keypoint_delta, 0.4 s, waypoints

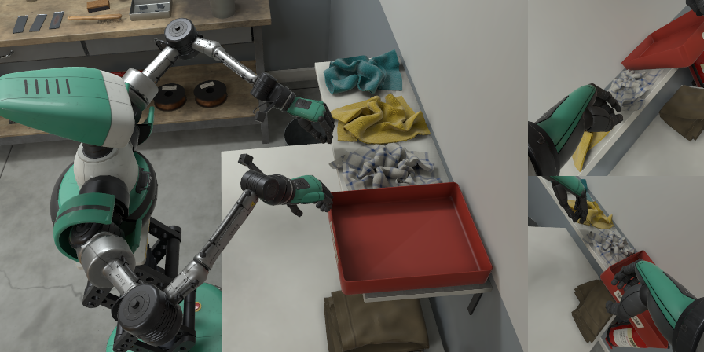R 50 974 774, 12 99 8, 84 -15 52, 34, tips 14 22 124, 21 71 125, 4 71 125, -12 72 121, -27 74 109. L 110 1011 1042, 40 90 -15, -84 43 34, 0, tips 16 -45 124, 21 -64 125, 4 -49 125, -13 -51 122, -28 -53 109. Base. Camera 2241, -4 74 67, 100 6 0

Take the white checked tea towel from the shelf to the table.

R500500500504499502496500498t500500500i500500500l500500500 L496503498495503502511494496t499513500i500502500m500490500r501494499l500490500 B500500500
